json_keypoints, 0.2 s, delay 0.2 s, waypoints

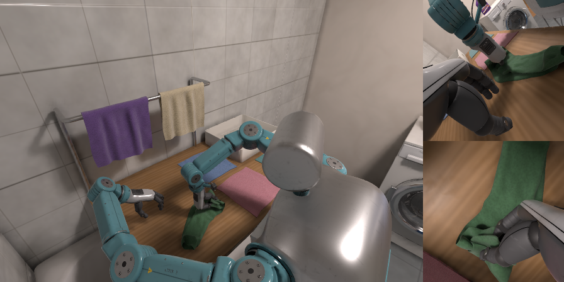R 471 -49 42, -14 -79 -60, 11 59 -80, 3, tips 14 32 126, 21 50 125, 4 51 125. L 588 183 97, -6 -19 -98, 31 93 -20, 46, tips 15 -16 124, 21 -77 125, 4 -77 125. Base. Camera 30 456 762, 57 -64 -51, -75 -66 -1
{"right": {"points": [488.3, 45.2, 113.6, 469.9, -56.2, 51.1, 472.4, -42.4, 32.3], "thumb": [14.2, 32.2, 125.6], "index": [20.8, 50.2, 125.4], "middle": [4.3, 51.0, 125.4]}, "left": {"points": [596.2, 205.8, 214.8, 598.6, 213.6, 90.6, 578.2, 152.3, 103.9], "thumb": [15.3, -16.3, 124.4], "index": [21.0, -77.1, 125.4], "middle": [3.9, -77.2, 125.3]}, "base": [0.0, 0.0, 0.000]}

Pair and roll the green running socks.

{"right": {"points": [489.2, 64.3, 94.3, 471.5, -42.9, 42.5, 473.2, -33.0, 25.2], "thumb": [15.5, 46.4, 121.7], "index": [20.2, 43.5, 122.7], "middle": [4.0, 47.9, 123.6]}, "left": {"points": [595.3, 205.9, 214.5, 597.8, 213.6, 90.3, 577.4, 152.4, 103.6], "thumb": [15.0, -16.1, 124.8], "index": [20.7, -77.9, 125.4], "middle": [3.9, -77.3, 125.3]}, "base": [0.3, 0.3, 0.000]}
